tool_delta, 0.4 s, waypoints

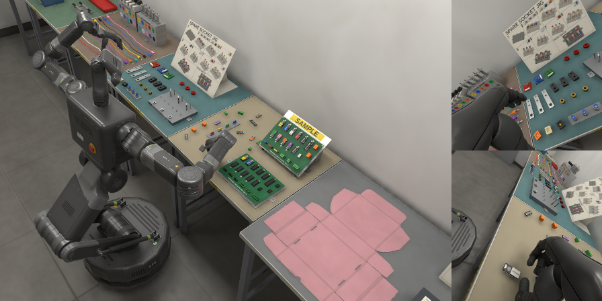R -1 1315 1278, 1 100 0, -44 0 90, 11, tips 18 28 107, 18 66 107, 7 43 74, -9 40 66, -21 39 59. L -551 1109 1836, 0 100 0, -70 0 -71, 96, tips 15 12 123, 21 -106 124, 4 -106 125, -13 -107 122, -28 -104 102. Base. Camera 1346, 3 70 71, 100 -5 0

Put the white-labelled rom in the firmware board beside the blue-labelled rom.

R515503532500500499501t500500500i500500500m500500500r500500500l500500500 L500500500
